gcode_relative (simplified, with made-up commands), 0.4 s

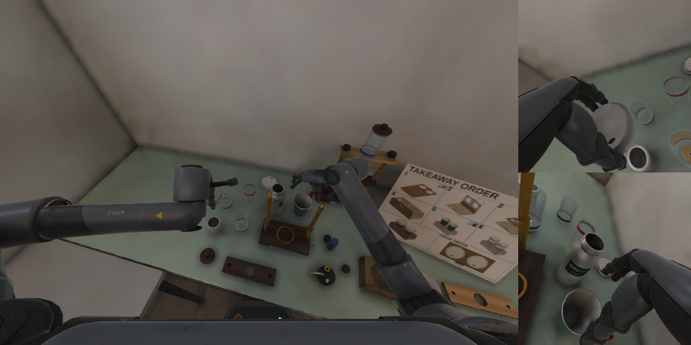R 527 -188 953, 0 0 -100, 66 75 0, 95, tips 17 -9 123, 29 103 125, 6 103 125, -13 40 67. L 459 166 1041, 0 0 -100, -93 -36 0, 78, tips 16 1 124, 28 -94 125, 6 -94 124, -14 -43 56. Base. Head 0 49. Camera 128 0 1527, 66 0 -75, 0 -100 0

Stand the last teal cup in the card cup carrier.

T1 G91 G1 X-0.6 Y-0.1 Z-5.9 A0.0 B0.0 C0.0 S94.9
T2 G91 G1 X0.0 Y0.0 Z0.0 A0.0 B0.0 C0.0 S63.4
